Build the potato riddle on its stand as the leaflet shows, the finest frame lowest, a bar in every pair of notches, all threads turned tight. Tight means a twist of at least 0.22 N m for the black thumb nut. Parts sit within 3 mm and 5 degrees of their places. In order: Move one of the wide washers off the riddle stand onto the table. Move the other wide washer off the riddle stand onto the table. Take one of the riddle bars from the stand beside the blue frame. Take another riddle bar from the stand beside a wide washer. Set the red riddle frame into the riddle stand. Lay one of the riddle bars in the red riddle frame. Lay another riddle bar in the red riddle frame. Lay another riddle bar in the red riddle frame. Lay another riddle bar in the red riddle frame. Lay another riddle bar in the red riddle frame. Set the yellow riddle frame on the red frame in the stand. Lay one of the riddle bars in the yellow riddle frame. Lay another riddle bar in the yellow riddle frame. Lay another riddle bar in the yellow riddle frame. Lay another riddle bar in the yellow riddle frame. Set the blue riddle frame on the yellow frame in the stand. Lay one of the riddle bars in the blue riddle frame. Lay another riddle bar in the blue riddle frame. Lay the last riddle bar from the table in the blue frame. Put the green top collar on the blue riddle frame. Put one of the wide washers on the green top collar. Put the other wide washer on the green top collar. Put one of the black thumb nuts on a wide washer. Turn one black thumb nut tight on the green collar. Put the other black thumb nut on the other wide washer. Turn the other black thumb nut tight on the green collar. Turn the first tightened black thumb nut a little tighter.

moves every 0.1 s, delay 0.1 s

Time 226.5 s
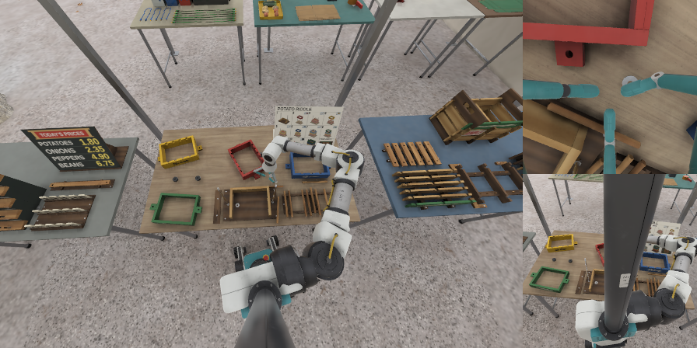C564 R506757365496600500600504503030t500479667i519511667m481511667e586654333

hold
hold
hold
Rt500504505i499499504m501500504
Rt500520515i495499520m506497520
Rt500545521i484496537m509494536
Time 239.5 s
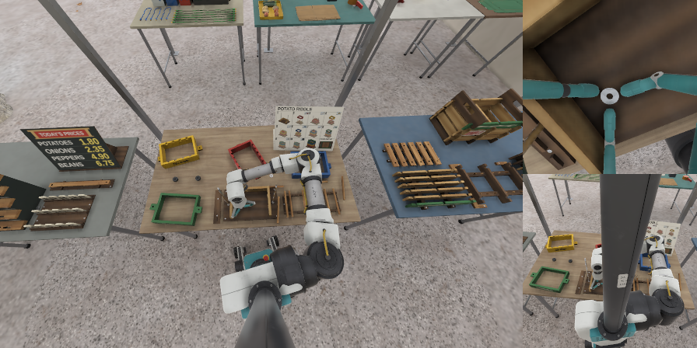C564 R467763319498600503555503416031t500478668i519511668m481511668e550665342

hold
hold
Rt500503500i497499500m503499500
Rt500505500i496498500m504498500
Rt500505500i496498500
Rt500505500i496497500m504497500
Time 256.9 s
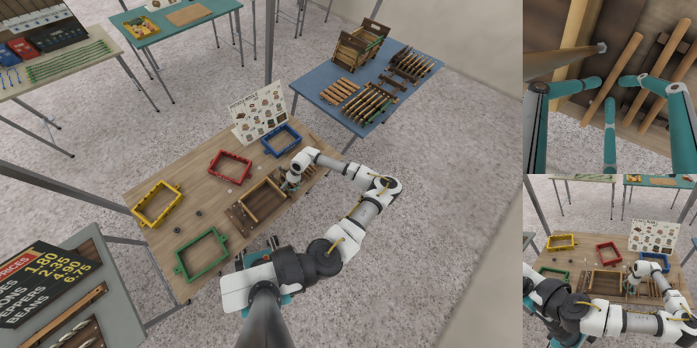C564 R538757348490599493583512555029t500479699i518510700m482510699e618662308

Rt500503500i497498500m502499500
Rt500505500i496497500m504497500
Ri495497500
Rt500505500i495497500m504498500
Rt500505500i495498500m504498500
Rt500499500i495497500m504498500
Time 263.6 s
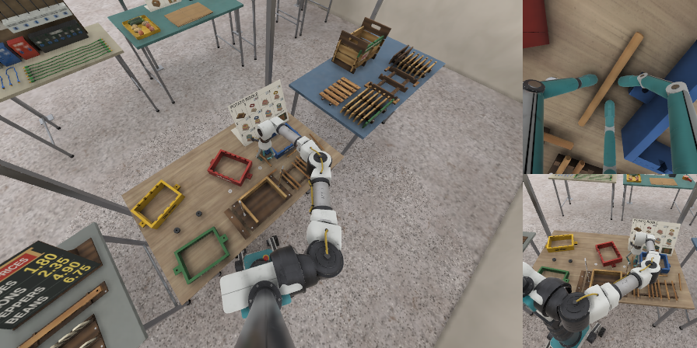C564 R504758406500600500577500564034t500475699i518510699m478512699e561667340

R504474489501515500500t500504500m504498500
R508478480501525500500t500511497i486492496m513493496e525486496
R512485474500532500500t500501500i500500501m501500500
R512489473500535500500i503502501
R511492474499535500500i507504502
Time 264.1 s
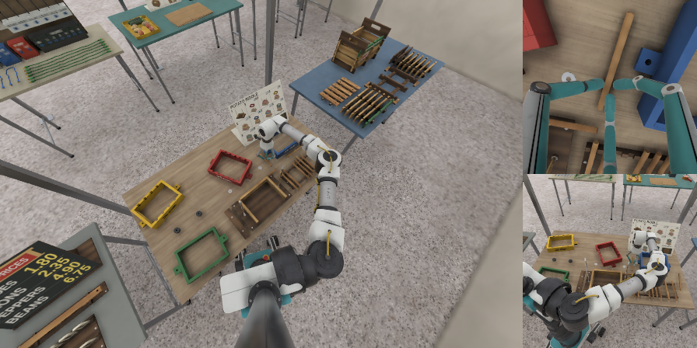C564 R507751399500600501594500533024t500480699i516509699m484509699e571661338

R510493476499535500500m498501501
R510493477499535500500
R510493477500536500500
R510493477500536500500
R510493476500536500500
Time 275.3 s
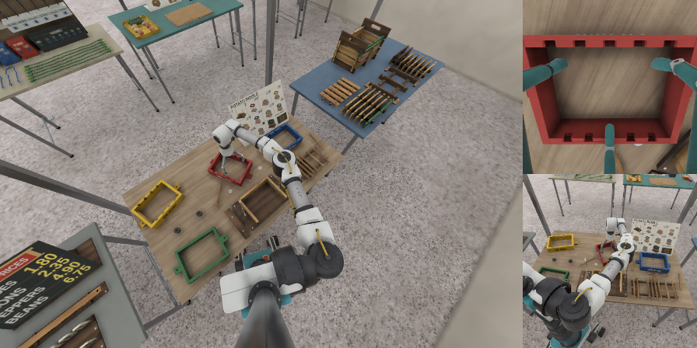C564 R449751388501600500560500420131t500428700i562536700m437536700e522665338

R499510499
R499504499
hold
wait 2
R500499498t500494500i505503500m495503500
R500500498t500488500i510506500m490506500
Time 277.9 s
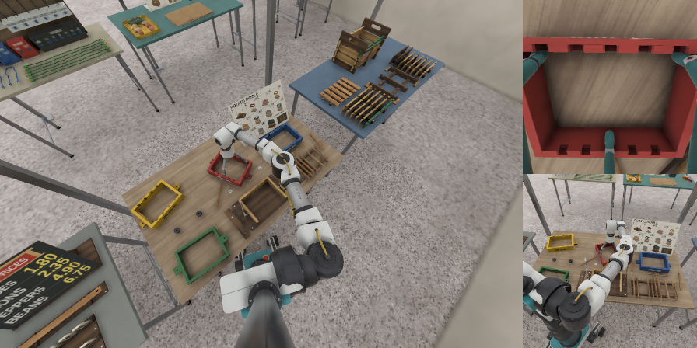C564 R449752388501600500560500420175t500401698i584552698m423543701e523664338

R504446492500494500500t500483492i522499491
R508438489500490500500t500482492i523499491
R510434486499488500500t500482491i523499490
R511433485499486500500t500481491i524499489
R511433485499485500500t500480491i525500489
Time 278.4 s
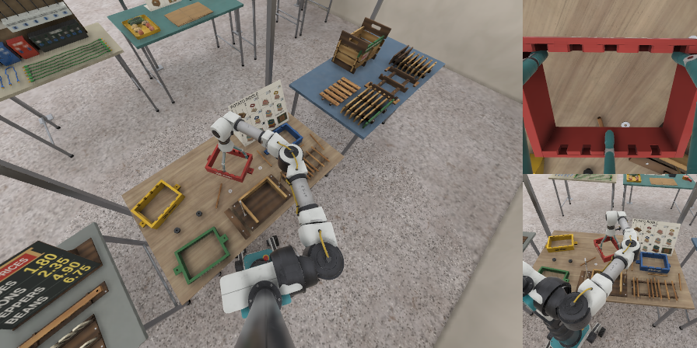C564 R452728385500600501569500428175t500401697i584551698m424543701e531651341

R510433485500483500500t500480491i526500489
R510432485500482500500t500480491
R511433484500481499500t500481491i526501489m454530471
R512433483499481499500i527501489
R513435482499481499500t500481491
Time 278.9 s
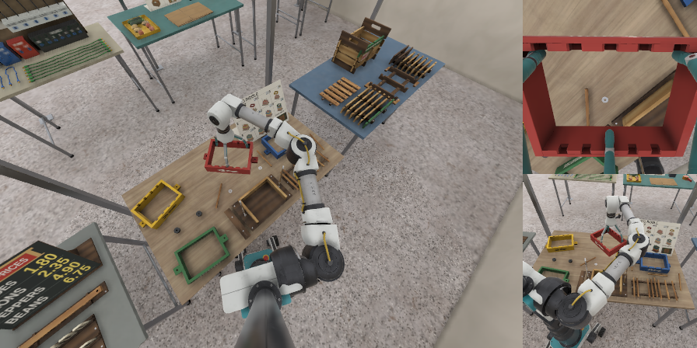C564 R457699379500600501586501449175t500398696i586551697m425543702e538637340

R515436480499480500500i527500488
R518437477499480500500e515467493
R521440473500480500500e522459489
R526448466500481499500e528456486
R531458460500482499500i527500488e537465486
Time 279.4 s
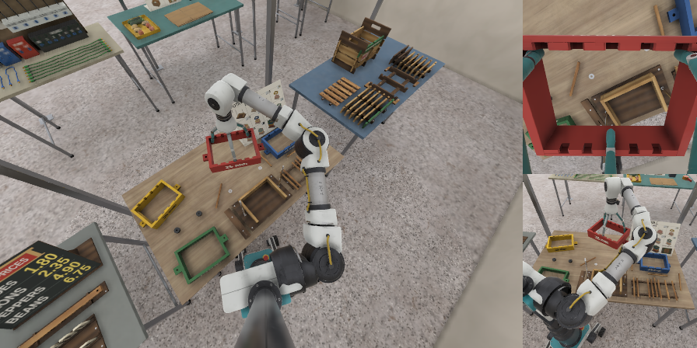C564 R465672369500600501597501478175t500397696i587551696m427544702e547620336

R537474454499482499500m451528471e546474486
R541486451499483500500e551484487
R543495448499484499500t500484492
R542498448499486499500
R538499452499488499500i528501488m451527471
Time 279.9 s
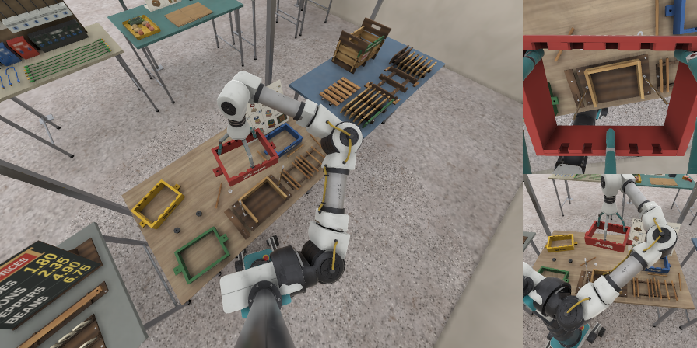C564 R481663349500600501600500504175t500397696i588551697m427544702e568613331

R534499457499490500500t500484493
R527499464499493500500t500485493
R521499472499495499500i526499488m450528471
R511498483t500487494
R504498492t500488494i524498488
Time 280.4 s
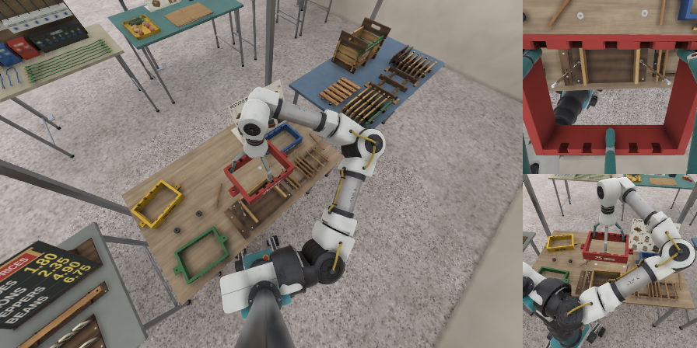C564 R494663333500600501598500518175t500394695i590553696m428543702e580615327

R500498497t500489495m449528471
Rt500490495i524497488
Ri524497489
R499500498t500491496m449527471e504499498
R500510498499500500500i524496490
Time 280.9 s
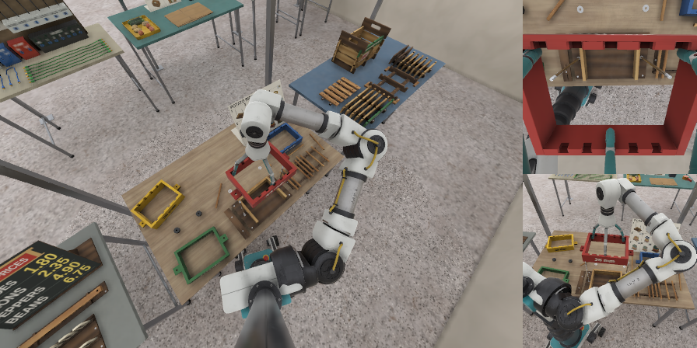C564 R495663332500600500598500518175t500394695i590553695m428543702e580615327

R501521498499499500500t500492496
R502529498498499499500t500493497i523496491
R502530498499498499500i523495491
R501527498499499499500t500494497
R500522498t500494497
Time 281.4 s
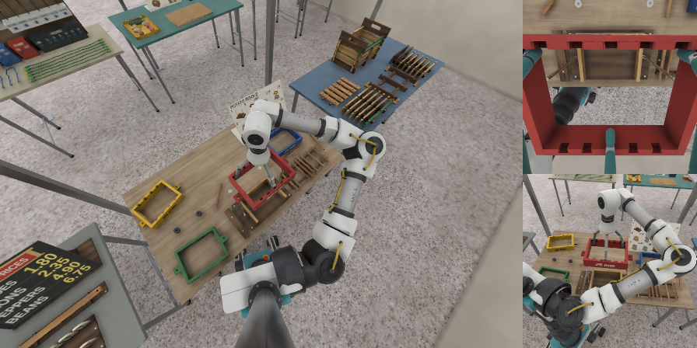C564 R496675332501600499598499520175t500395695i590553695m428543702e582620329

R500517498t500495498
R499513499i522494492m449526471
R499511499t500496498i522493492
R499509498t500496498i521493492
R499506498t500497498i521492492m448525471
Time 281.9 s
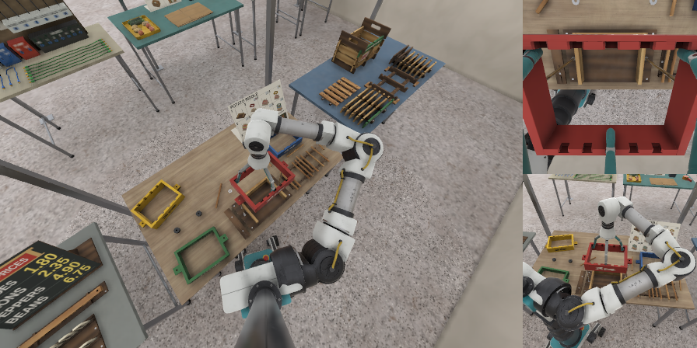C564 R496682332501600498598499519175t500395695i590553696m428543702e583624330

Rt500497499
Rt500497499i520492492
Rt500497499i520492492
Ri520491492
Rt500498499
hold
R499498499500500501500i521492493
R499505499m449525471
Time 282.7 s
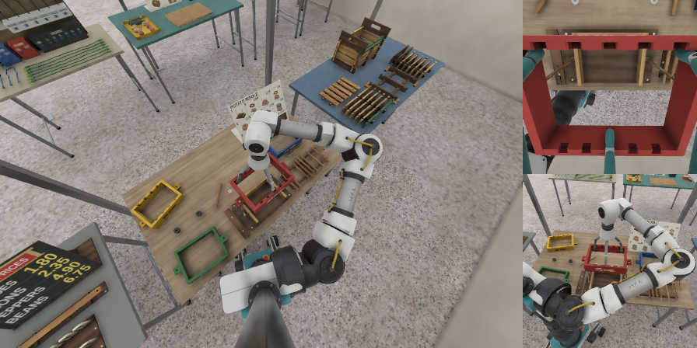C564 R496683332501600498598499519175t500397696i589552695m426543702e583624330

R499520499t500497499i521491493e505508500
R499527498
R499520498i521491493
hold
Rt500497498
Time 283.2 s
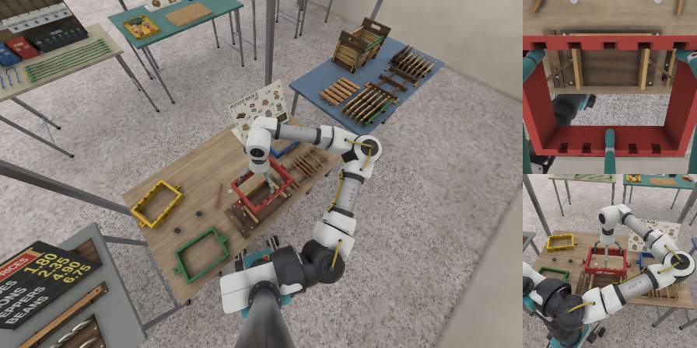C564 R496691332500600498598500519175t500398697i589551696m426543702e584627330

R499498498
hold
R499499498
R500507498
R500518498501500501500t500496498
R500532499
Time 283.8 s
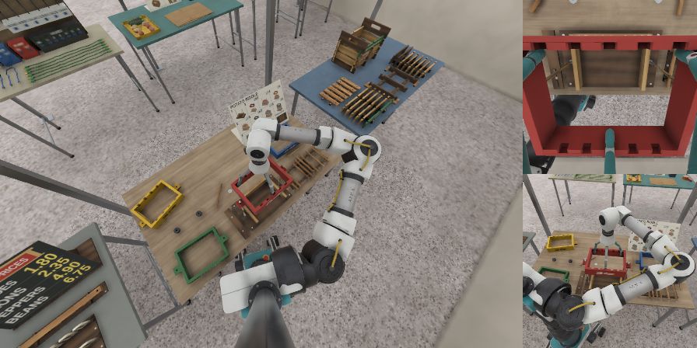C564 R496694332500600499598500519175t500399696i589551696m426543702e584628330

R500542499t500495498
R499548499t500495499i521491492
R499551498e501524504
R500551498e502522503
R500550498
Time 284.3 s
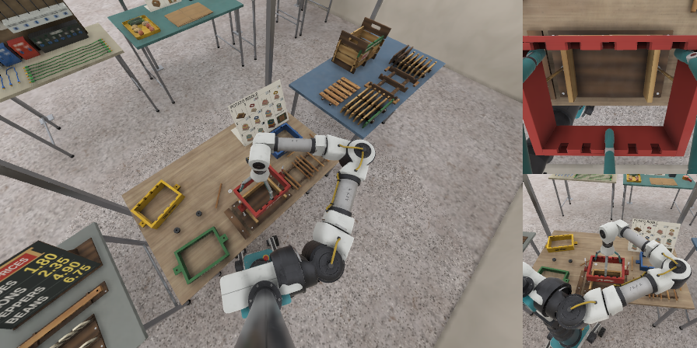C564 R496716332500600499598501519175t500398697i588550696m426542702e585638333

R499551498
R499550499m450526471
R499540498t500494498i521493492
R500527498
R500514498i522493492
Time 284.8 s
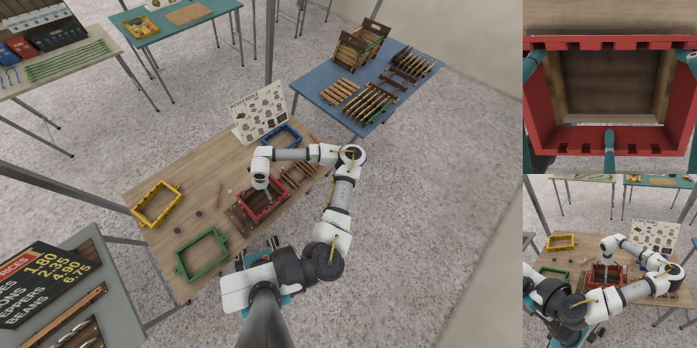C564 R496736332499600499598501519175t500399697i588550696m426542702e584648334

R499507498t500493497
R499503498i522494492m450527471
Rt500493496
hold
Rt500492496
hold
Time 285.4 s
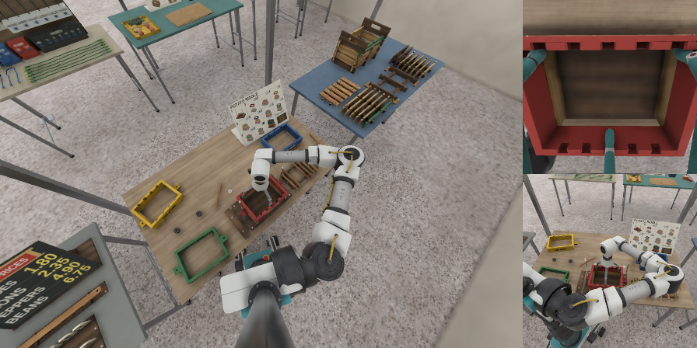C564 R496738332499600500598501519175t500399696i588550697m426542702e584649334

Rt500495498i513495496m471515486
Rt500504503i498496502m494503496
R499498499t500510503i490494503m504498498
Rt500511503i489494503m507496499
Rt500510501i491497502m510495500
Rt500511500i491496500m510494500
Rt500511500i490495500m510494500
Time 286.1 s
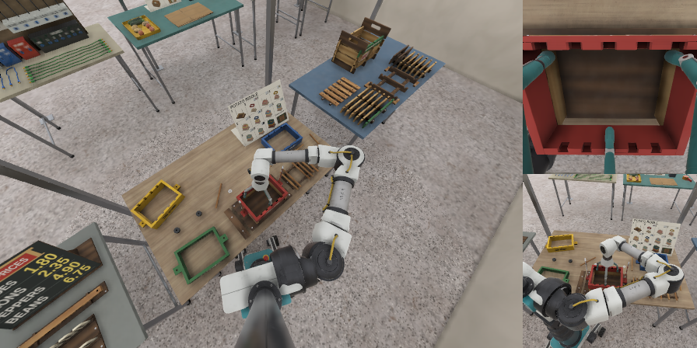C564 R496738332499600499598501519155t500412700i577544700m435538700e584649334

Rt500511500i491495500m510494500
Rt500511500i490495500m510494500
Rt500511500i490494500m510494500
Rt500511500i490494500m510494500
Rt500511500i490494500m511494500
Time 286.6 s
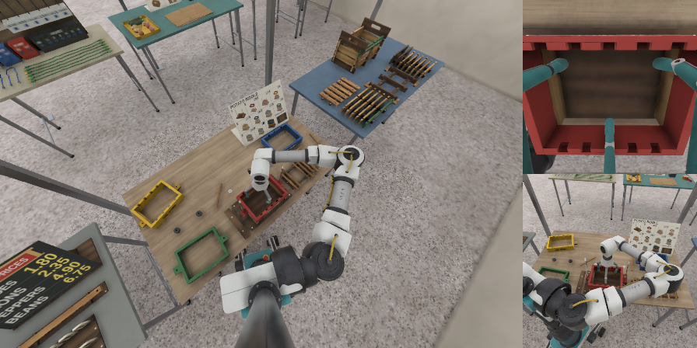C564 R496738332499600499598501519117t500432700i560535700m451528700e584649334

Rt500511500i490494500m511494500
Rt500511500i490494500m511494500
Rt500511500i490494500m511494500
Rt500511500i490494500m511494500
Rt500512500i490494500m511494500
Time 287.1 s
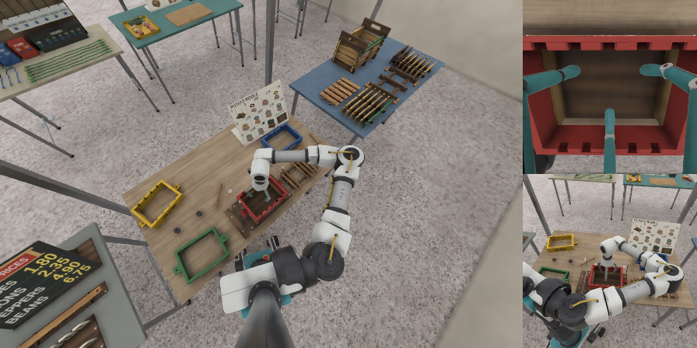C564 R496738332499600499598501519079t500450700i544525700m468518700e584649334

Rt500512500i490494500m511494500
Rt500512500i489494500m505497500
Rt500513500i489494500m504497500
Rt500513500i489494500m503498500
Rt500506500i489494500
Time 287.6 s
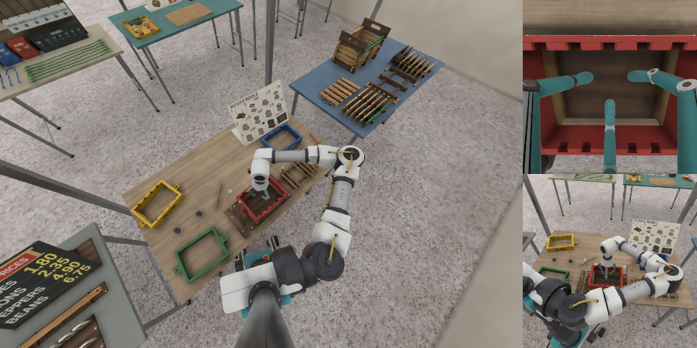C564 R496738332499600499598501519043t500471700i528516700m480511700e584649334

Rt500506500i495497500
Ri495497500
Rt500513496i487492495m514492495
Rt500501500i498499500m501500500
Rm497502501
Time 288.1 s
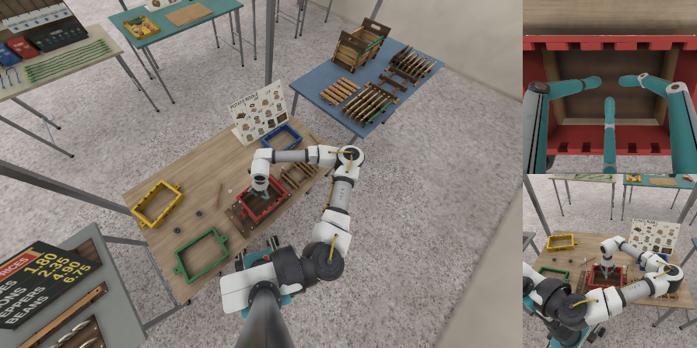C564 R496738332499600499598501519015t500485698i512507697m489506697e584649334

hold
hold
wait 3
R499498499
R499489499
R499477499
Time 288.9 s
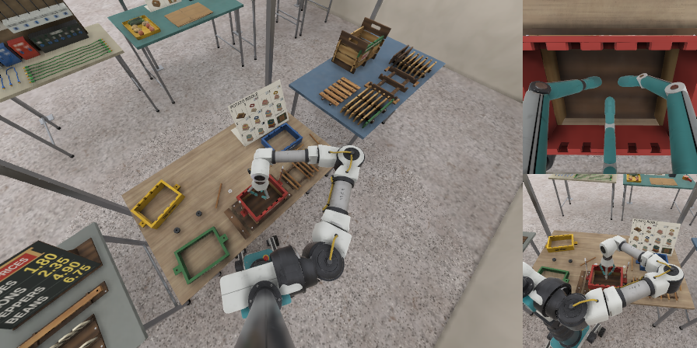C564 R496738332499600499598501519028t500480700i517510700m483510699e584649334

R500461502500499500500e504481496
R500450505500498500500e505476495
R500441512500497500500e506474494
R501438516500496499500e506475494
R501436520500496499500e504474493
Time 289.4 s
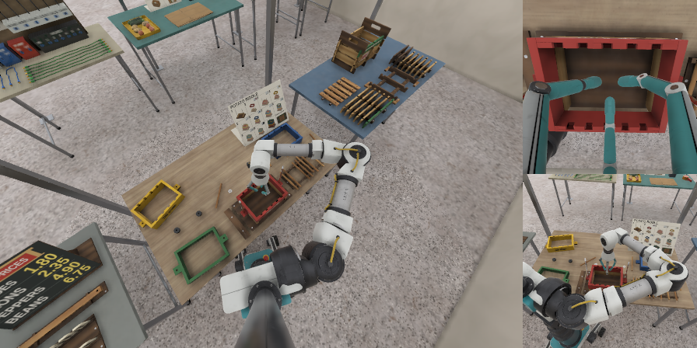C564 R496719335499600499598501522028t500480700i517510700m482510699e585639332

R502437521500495499500
R501436522500495500500
R501437523500495500500
R501438525500494500500
R502439528500494499500
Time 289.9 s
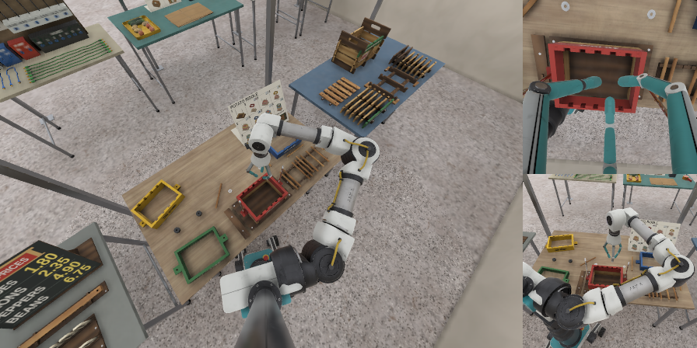C564 R497691346499600499596501529028t500480700i517510700m482510699e584628331

R502443533501494499500e488478498
R503447539501494499500e486480499
R504459547501493500500e484484501
R505471554500493500500
R505495557501493500500
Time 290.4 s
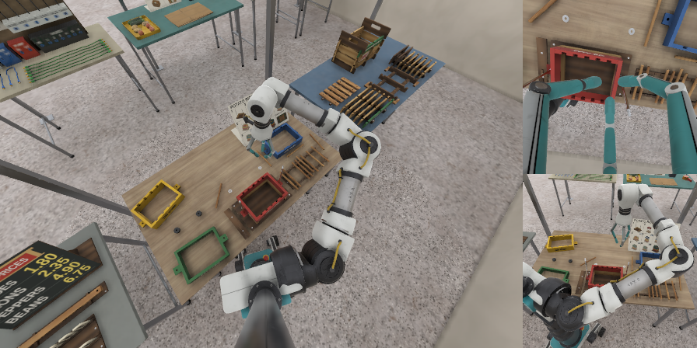C564 R499669363500600499592501538028t500480700i517510700m482510699e577620331

R504516555501493499500
R504537548501493499500
R504548541501493500500
R503555533502493500500
R503558527502494500500
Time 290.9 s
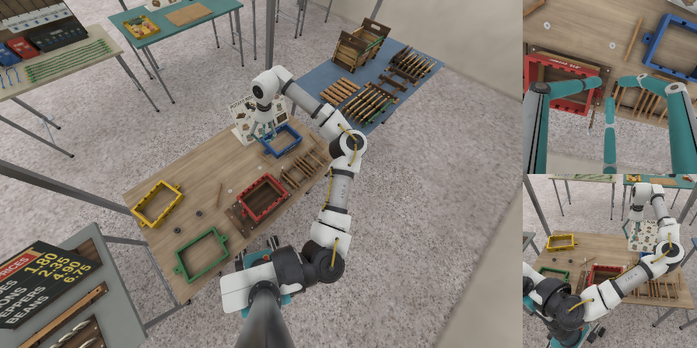C564 R501680385500600498588501548028t500480700i518510700m482510699e572628335

R502561523502494500500
R501562520501494500500
R501563518501494500500e495528507
R501563517501494500500
R501563517501494500500
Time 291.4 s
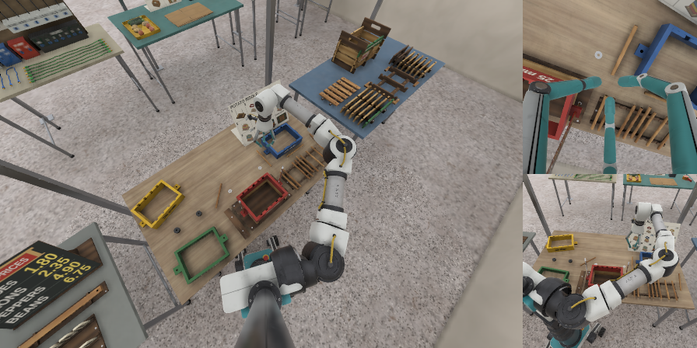C564 R502708396500600499583500556028t500480700i518510700m482510699e570640338

R501562516501495500500
R501563516501495500500
R501562516501496500500
R502558514501496500500
R501552512501497500500
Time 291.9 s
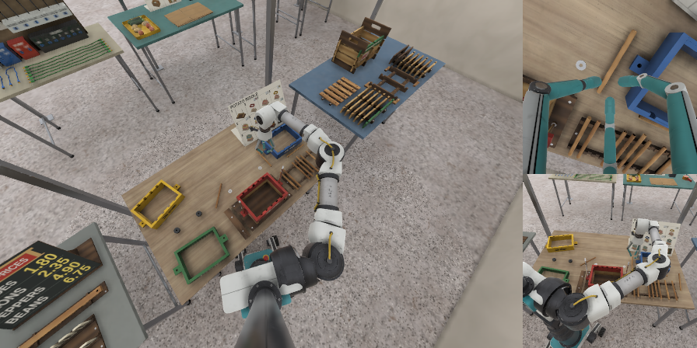C564 R503736403501600499578500562028t500480700i518510700m482510699e564654340

R501543508
R500534504501499501500
R500521500
hold
hold
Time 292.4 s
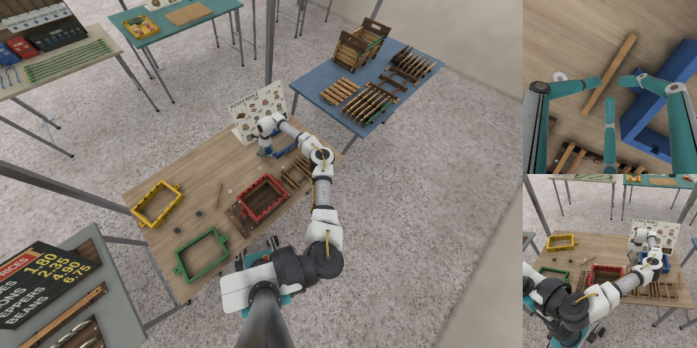C564 R504753406500600500577500564028t500480700i518510700m482510699e562662340

hold
R498506498500501499500
R498513498500503499500
R497517497
R498515498
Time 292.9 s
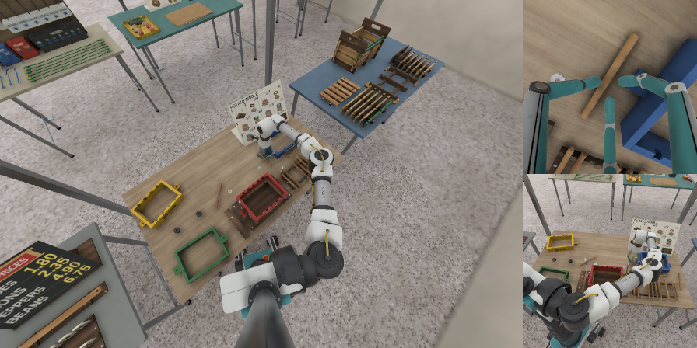C564 R503756406501600500578500563028t500480700i518510700m482510699e561664340

R499508498
R500503499
hold
hold
Rt500506500i496497500m504498500
hold
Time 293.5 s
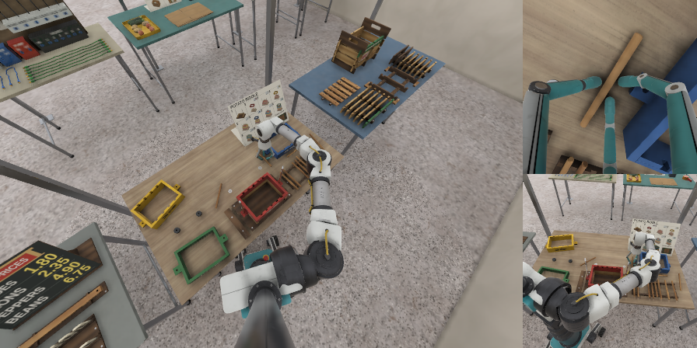C564 R503759406500600500578500562027t500480700i517510700m483510699e560665340

Rt500506500i495497500m504498500
Rt500506500i495498500m504497500
Ri495497500m504497500
Rt500501500i495497500m504497500
Rt500500499i495496499m505497499
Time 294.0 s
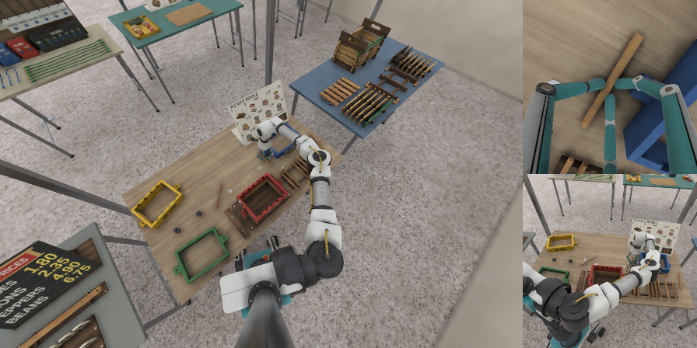C564 R503759406500600500578500562015t500486701i511507700m488507700e560665341

Ri494496499m505496499
Ri495496499m505496499
Ri499499500m504497500
Rm504497500
Rm505496500
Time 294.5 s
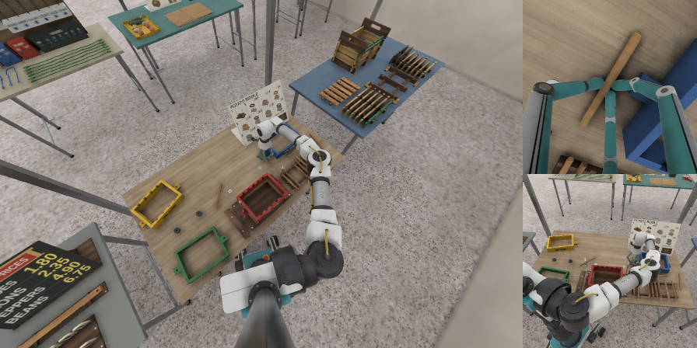C564 R503759406500600500578500562010t500484700i508505700m493505700e560665340

Ri498498499m502498499
Rt500505499i494496498m504496498
R499495498i495496498
R499483498t500505498m504496498
R498470492500500501500
